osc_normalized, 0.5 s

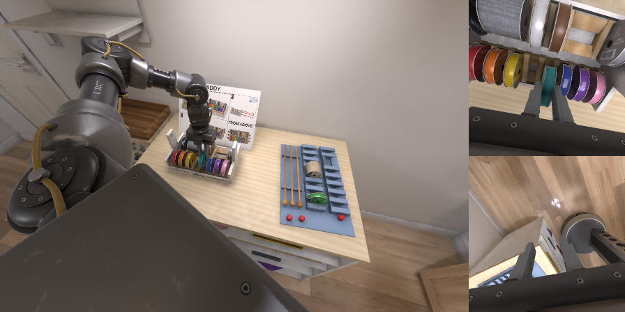R 447 -414 313, 0 0 -100, -98 -18 0, 40. L 413 481 120, -10 -4 -99, 42 -91 -1, 17. Base. Head 40 50. Camera 110 50 705, 49 41 -77, 64 -77 0

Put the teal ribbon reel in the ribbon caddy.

[0.000, 0.000, 0.000, 0.000, 0.000, 0.000, 0.27, -0.005, 0.001, -0.196, 0.000, 0.000, 0.000, 0.79, 0.000, 0.000, 0.000, 0.000, 0.000]
